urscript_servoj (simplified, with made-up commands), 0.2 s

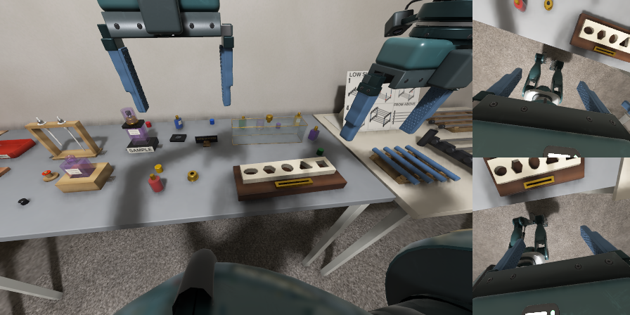R joints 0 123 33 119 135 -98 43, 294 -294 324, 0 0 -100, 0 -100 0, 110. L joints 139 16 -98 89 -43 98 -107, 351 17 373, 0 0 -100, 0 -100 0, 110. Torso joints 412. Base. Camera 111 -15 460, 74 -14 -66, -18 -98 0
right: servoj([-0.0034, 2.1447, 0.5816, 2.0781, 2.3505, -1.7077, 0.7425])
right: rq_move(0)
left: servoj([2.4290, 0.2764, -1.7092, 1.5464, -0.7511, 1.7022, -1.8739])
left: rq_move(0)
set_torso([0.412])
set_base([0.000, 0.000, 0.0000])

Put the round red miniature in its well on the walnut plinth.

right: servoj([-0.0017, 2.1421, 0.5806, 2.0785, 2.3502, -1.7094, 0.7423])
left: servoj([2.4296, 0.2747, -1.7088, 1.5455, -0.7503, 1.7029, -1.8730])
set_base([0.040, -0.031, -0.0293])
